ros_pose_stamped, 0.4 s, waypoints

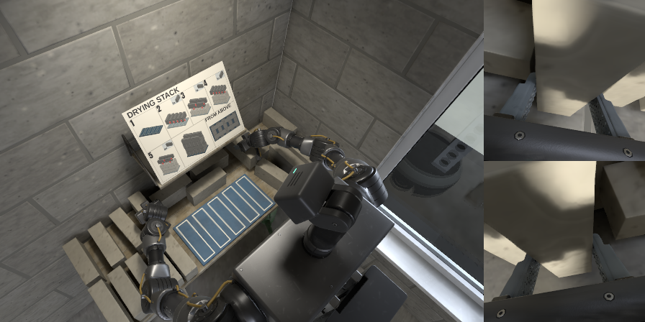R 691 -394 812, 60 -1 -80, 0 100 0, 60. L 690 173 813, 60 1 -80, -1 100 0, 60. Base. Camera 29 297 2068, 38 -41 -83, -67 -74 5
right_pose: {position: {x: 0.6907, y: -0.3935, z: 0.8119}, orientation: {x: 0.001, y: 0.948, z: -0.002, w: 0.317}}
right_gripper: {position: 0.0597}
left_pose: {position: {x: 0.6901, y: 0.1727, z: 0.8132}, orientation: {x: -0.006, y: 0.948, z: 0.003, w: 0.319}}
left_gripper: {position: 0.0600}
base: {forward: 0.0000, left: 0.0000, turn_left: 0.000}

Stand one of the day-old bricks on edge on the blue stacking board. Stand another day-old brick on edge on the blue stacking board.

right_pose: {position: {x: 0.6671, y: -0.3902, z: 0.9141}, orientation: {x: 0.004, y: 0.942, z: -0.002, w: 0.336}}
right_gripper: {position: 0.0499}
left_pose: {position: {x: 0.6667, y: 0.1660, z: 0.9123}, orientation: {x: -0.008, y: 0.942, z: -0.001, w: 0.334}}
left_gripper: {position: 0.0500}
base: {forward: 0.0000, left: 0.0000, turn_left: 0.001}
